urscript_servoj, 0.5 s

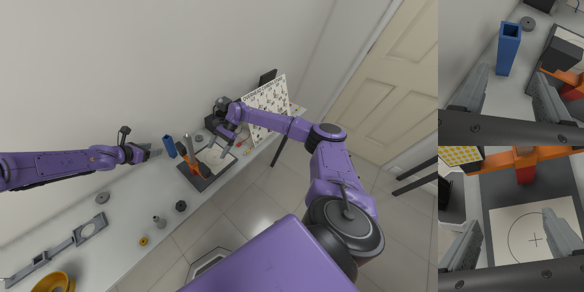R joints 77 59 94 84 96 93 -115, 517 -239 114, -17 60 -78, 96 27 0, 78. L joints 128 6 20 92 -108 24 -132, 626 18 162, 44 -66 -61, -83 -56 1, 56. Torso joints 736. Base. Camera 120 -37 660, 58 -31 -75, -48 -88 0
servoj([1.3500, 1.0329, 1.6344, 1.4706, 1.6711, 1.6236, -2.0140]) # right
rq_move(44) # right
servoj([2.2336, 0.1132, 0.3544, 1.6023, -1.8777, 0.4249, -2.2979]) # left
rq_move(104) # left
set_torso([0.736])
set_base([0.000, 0.000, 0.0000])

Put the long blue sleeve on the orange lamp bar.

servoj([1.3501, 1.0321, 1.6342, 1.4692, 1.6714, 1.6247, -2.0152]) # right
servoj([2.2029, 0.1121, 0.3561, 1.5662, -1.8673, 0.4195, -2.3040]) # left
set_base([0.000, 0.000, 0.0003])
